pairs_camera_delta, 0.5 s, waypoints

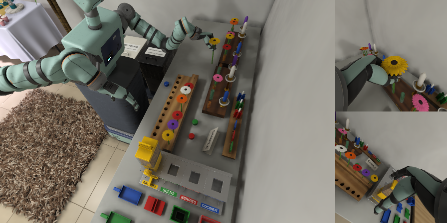R -155 -31 638, 7 49 87, 92 29 -25, 81, tips 13 -10 103, 18 89 104, 3 90 105. L 243 -336 932, 55 76 33, -67 65 -37, 0, tips 13 -32 105, 18 -43 106, 3 -46 105. Base. Camera 898, -7 -54 -84

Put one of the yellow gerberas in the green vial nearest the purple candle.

R: position x=+0 y=+0 z=+0 rotation rx=-0.1 ry=+0.0 rz=+0.0 thumb thumb_x=+0 thumb_y=+0 thumb_z=+0 index index_x=+0 index_y=+0 index_z=+0 | L: position x=+68 y=-12 z=+42 rotation rx=+0.2 ry=-6.1 rz=-9.3 grip=+1 thumb thumb_x=+0 thumb_y=-6 thumb_z=-2 index index_x=-1 index_y=+4 index_z=-2 middle middle_x=+0 middle_y=+1 middle_z=+0 | base forward=+0 left=+0 turn_left=+0.0
